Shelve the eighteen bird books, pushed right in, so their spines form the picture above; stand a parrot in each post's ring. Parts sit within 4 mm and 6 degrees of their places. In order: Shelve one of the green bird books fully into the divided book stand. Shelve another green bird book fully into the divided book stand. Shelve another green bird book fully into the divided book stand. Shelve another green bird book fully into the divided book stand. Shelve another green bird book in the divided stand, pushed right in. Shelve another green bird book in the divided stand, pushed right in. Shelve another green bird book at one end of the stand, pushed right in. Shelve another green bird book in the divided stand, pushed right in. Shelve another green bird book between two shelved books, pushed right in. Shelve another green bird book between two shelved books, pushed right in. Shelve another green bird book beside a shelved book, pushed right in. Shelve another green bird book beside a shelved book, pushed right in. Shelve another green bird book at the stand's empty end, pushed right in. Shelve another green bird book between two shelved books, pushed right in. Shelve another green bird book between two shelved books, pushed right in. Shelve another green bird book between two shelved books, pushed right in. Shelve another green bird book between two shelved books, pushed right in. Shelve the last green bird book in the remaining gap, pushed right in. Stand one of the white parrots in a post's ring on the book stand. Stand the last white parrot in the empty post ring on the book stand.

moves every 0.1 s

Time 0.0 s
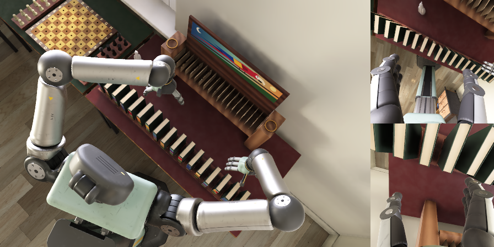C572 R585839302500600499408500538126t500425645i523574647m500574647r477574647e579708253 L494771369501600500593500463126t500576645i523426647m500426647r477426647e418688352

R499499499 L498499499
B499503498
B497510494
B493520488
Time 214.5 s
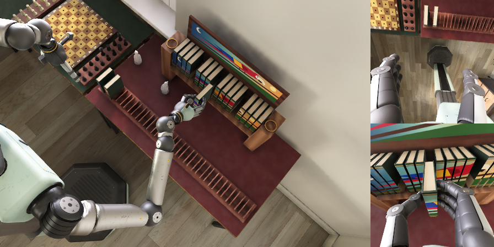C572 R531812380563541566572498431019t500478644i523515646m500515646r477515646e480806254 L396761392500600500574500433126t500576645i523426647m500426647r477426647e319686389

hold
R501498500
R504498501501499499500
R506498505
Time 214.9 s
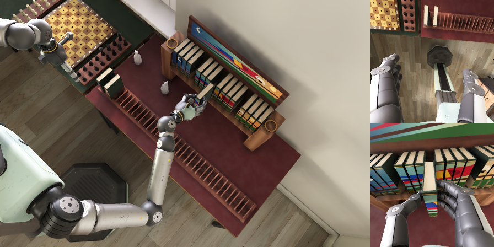C572 R533812381563540566573498432019t500478644i523515646m500515646r477515646e480806255 L396761392500600500574500433126t500576645i523426647m500426647r477426647e319686389

R507499507
R504498505
R500498501
Rt500523490m500484493r500488496
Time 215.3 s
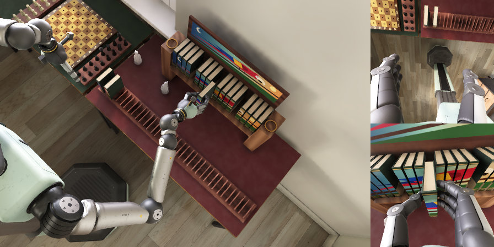C572 R534812383563540566573498432019t500478644i523515646m500515646r477515646e480806257 L396761392500600500574500433126t500576645i523426647m500426647r477426647e319686389

hold
R500498500
R507498508e503495512
R515499517e503493521
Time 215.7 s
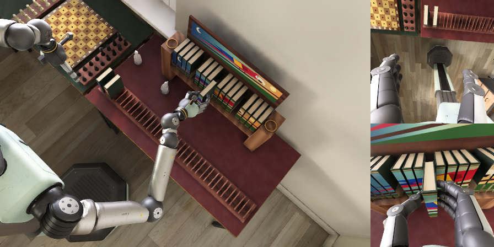C572 R536812384563540566573498432019t500478644i523515646m500515646r477515646e481805259 L395761392501600500574500433126t500576645i523426647m500426647r477426647e319686389

R518499521e502492526
R516500520e501493525
R512502514e500495519
R506505507e499498511
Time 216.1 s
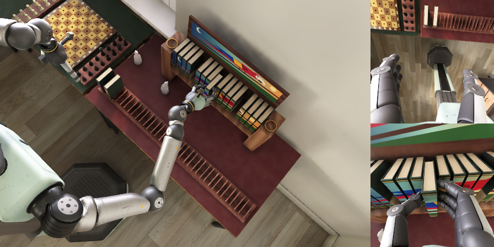C572 R543813393563540566573498432019t500478644i523515646m500515646r477515646e481802268 L396761392500600500574500433126t500576645i523426647m500426647r477426647e319686389

R502503501
hold
R499499499
hold
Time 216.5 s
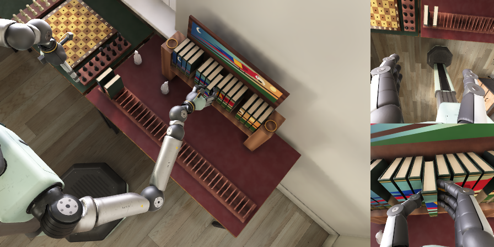C572 R544814393563540566573498432019t500478644i523515646m500515646r477515646e481802269 L395761392501600500574499433126t500576645i523426647m500426647r477426647e319686389

hold
hold
Rt500512496i500493498m500492497r500494498
Rt500500499i500499500m500499500r500499500
Rt500499500i500501500m500501500r500501500
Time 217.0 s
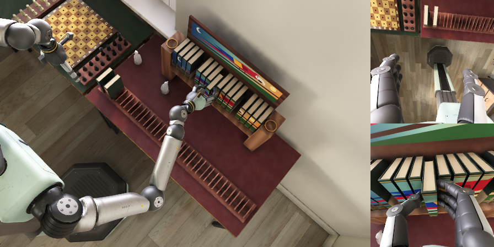C572 R544814394563540566573498432022t500476645i523516647m500516647r477516647e481802269 L396761392500600500574499433126t500576645i523426647m500426647r477426647e319686389

hold
Rt500501500i500501500m500501500r500501500
Rt500499500i500501500m500501500r500501500
Rt500497500i500504500m500504500r500504500
Rt500496500i500505500
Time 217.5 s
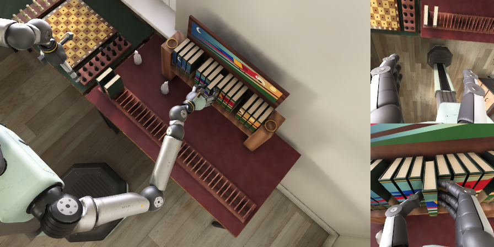C572 R544814394563540566573498432027t500474645i523519647m500519647r477519647e481802269 L395761392500600500574499433126t500576645i523426647m500426647r477426647e319686389

Rt500498500
Ri500504500m500504500r500504500
R496505496500500501500t500501500
R489514489t500502500
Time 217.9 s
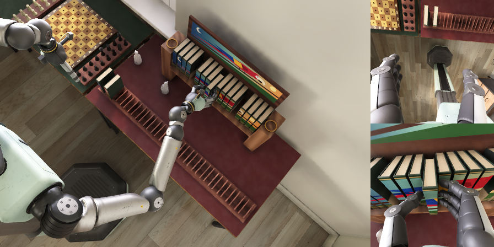C572 R543816393563540566573499432032t500473645i523523647m500523647r477523647e481803268 L395761392500600500574499433126t500576645i523426647m500426647r477426647e319686389

R484524484
R480533483499499501500m500501500r500501500e494512480
R480531491e494509489
R481524505500499501500e493508504
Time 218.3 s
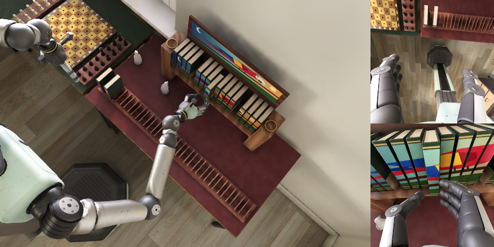C572 R535829388562542567574499432032t500474645i523524647m500524647r477524647e479808261 L395761392501600500574500433126t500576645i523426647m500426647r477426647e319686389

R488514514500500501500e494504515
R500505515
R509500514
R512498513
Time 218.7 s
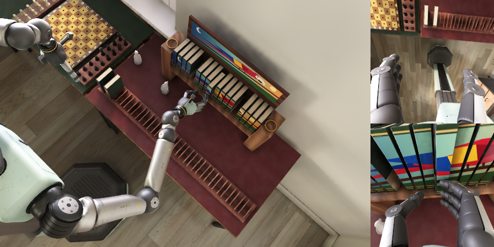C572 R536832395561542567574500432032t500474645i523523647m500524647r477524647e477808267 L395761392500600500574499433126t500576645i523426647m500426647r477426647e320686389

R511498511
R509499510
R506498507i500501500
R502499503
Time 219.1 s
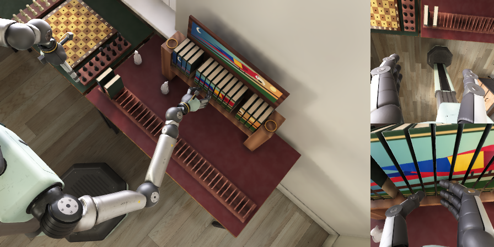C572 R539832398562542567573500432032t500474645i523523646m500524647r477524647e477807273 L395761392501600500574499433126t500576645i523426647m500426647r477426647e319686389

hold
hold
hold
R494498494
R487497486i500502501e503503484
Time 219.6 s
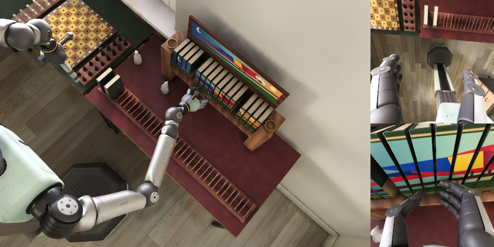C572 R538832398562542567574500432032t500474645i523524646m500524647r477524647e476807272 L395761392500600500574499433126t500576645i523426647m500426647r477426647e320686389

R483497480i500501500e503504478
R482495479i500499500e501504478
R488496486i500499500
hold
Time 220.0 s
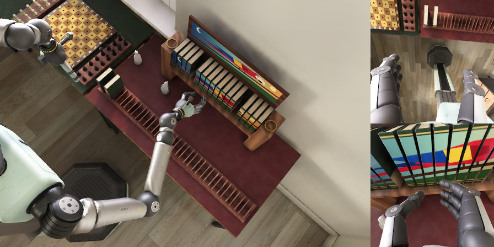C572 R532830390561542567574500432032t500474645i523524647m500524647r477524647e477809263 L395761392501600500574500433126t500576645i523426647m500426647r477426647e319686389

hold
hold
hold
hold
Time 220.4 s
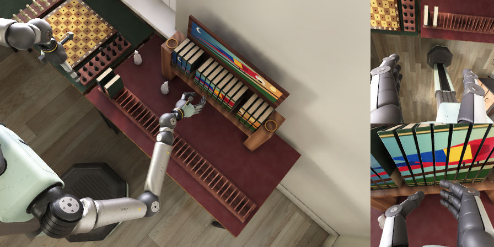C572 R532831391561542567574500432032t500474645i523524647m500524647r477524647e477809263 L396761392500600500574499433126t500576645i523426647m500426647r477426647e320686389

B500504500
B500514500
B500529500
B500542500
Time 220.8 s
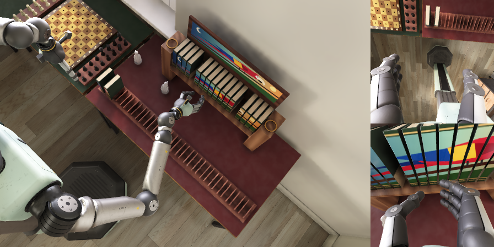C572 R529831393561542567574501432032t500474645i523524647m500524647r477524647e473809267 L393760394500600500574500433126t500576645i523426647m500426647r477426647e315686393

B501551501
B501557501
B500556500
B500551500
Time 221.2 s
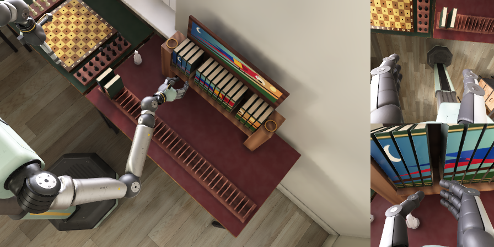C572 R509831412561542567574499433032t500474645i523524647m500524647r477524647e455809284 L373761413501600499574499433126t500576645i523426647m500426647r477426647e297686409

B500542500
R502499496 B500529500
B500516500
hold
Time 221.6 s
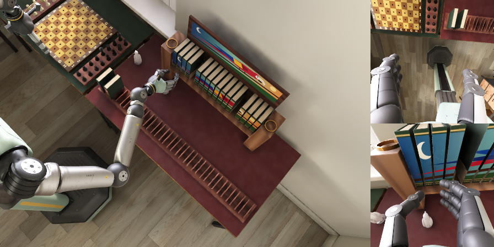C572 R499830421562542567574499432032t500474645i523524647m500524647r477524647e445809293 L362761423501600499574499433126t500576645i523426647m500426647r477426647e288685419

hold
hold
hold
hold
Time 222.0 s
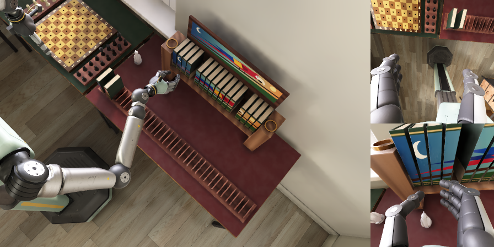C572 R501831419561542567574500432032t500474645i523524647m500524647r477524647e445809292 L364761421500600500574500433126t500576645i523426647m500426647r477426647e288686418

hold
hold
hold
hold
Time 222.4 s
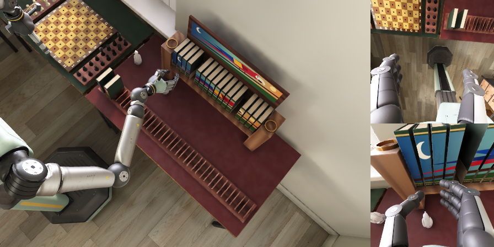C572 R500831420561542567574500432032t500474645i523524647m500524647r477524647e445809293 L363761422501600500574499433126t500576645i523426647m500426647r477426647e287686419

R484503494
R466507489
R456509486e494508485
R451510485e495507485
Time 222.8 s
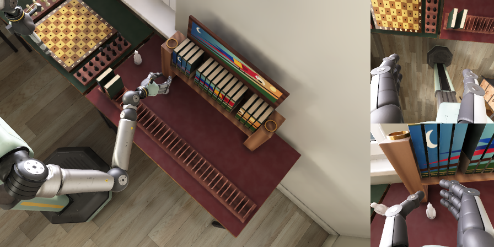C572 R491833417561542567574500433032t500474645i523524647m500524647r477524647e443812288 L363761422500600500574499433126t500576645i523426647m500426647r477426647e287686419

R448512484e494507488
R449512485e494506492
R449512485e494505497
R448513484e493507502
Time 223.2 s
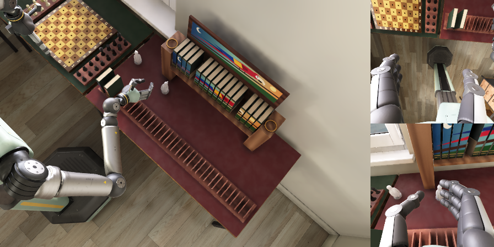C572 R465839410561542567574500433032t500474645i523524647m500524647r477524647e441814283 L363761422500600500574499433126t500576645i523426647m500426647r477426647e287686419

R448512484e491509507
R449511484e488511512
R449511485e482515516
R448512485500500500500e469524513
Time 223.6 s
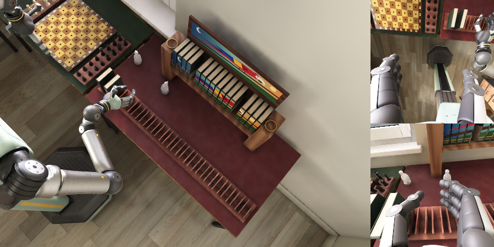C572 R443844403561542567574500433032t500474645i523524647m500524647r477524647e435819287 L363761422500600500574499433126t500576645i523426647m500426647r477426647e287686419

R449512485e452533504
R448513485e438536495
R449513488e432532492
R451514494e431526493
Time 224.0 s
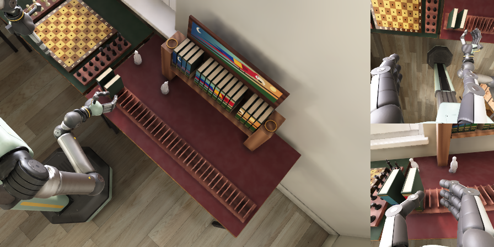C572 R420850397560543567574500433032t500474645i523524647m500524647r477524647e411833286 L363761422501600500574499433126t500576645i523426647m500426647r477426647e287686419

R463515507e441517499
R476516516e454509505
R489511514e473504505
R499504506e488501501
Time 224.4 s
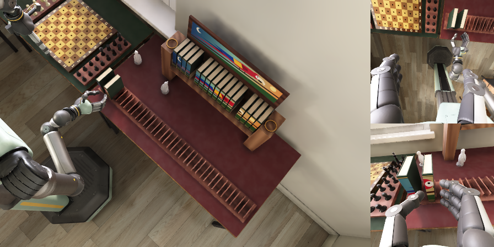C572 R408856402561542567574500433032t500474645i523524647m500524647r477524647e390838287 L363761422501600500574499433126t500576645i523426647m500426647r477426647e288686419

R502500501
hold
hold
hold
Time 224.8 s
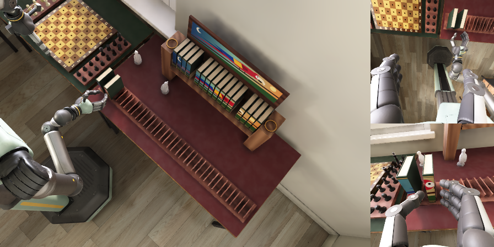C572 R409856403561542567574500433032t500474645i523524647m500524647r477524647e390838286 L363761422501600500574499433126t500576645i523426647m500426647r477426647e288686419

R509501511
R517502522
R518502522
R516502517
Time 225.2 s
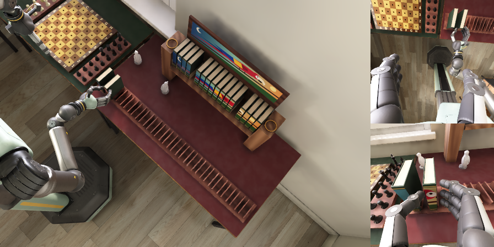C572 R414857410561542567574500433032t500474645i523524647m500524647r477524647e392838291 L363761422501600500574499433126t500576645i523426647m500426647r477426647e288686419

R510500508
R503499501500500500500
hold
R499499499
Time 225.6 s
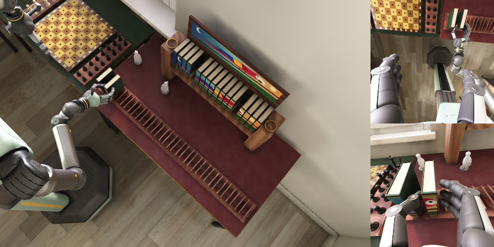C572 R417858413561542567574500433032t500474645i523524647m500524647r477524647e393837293 L363761422501600500574499433126t500576645i523426647m500426647r477426647e287686419

Rt500501500i500498500m500498500r500498500
Rt500505500i500495500m500495500r500494500
Ri500495500m500495500
Rt500505500i500495500m500495500r500494500
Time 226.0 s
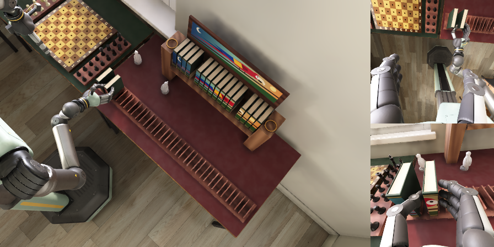C572 R417858413561542567574500433027t500476645i523521647m500521647r477521647e393837293 L363761422501600500574499433126t500576645i523426647m500426647r477426647e288686419

Rt500499500i500495500m500495500r500494500
Rt500498500i500499500m500495500r500499500
Rt500501500i500499500m500499500r500498500
Rt500513496i500495498m500497498r500495498
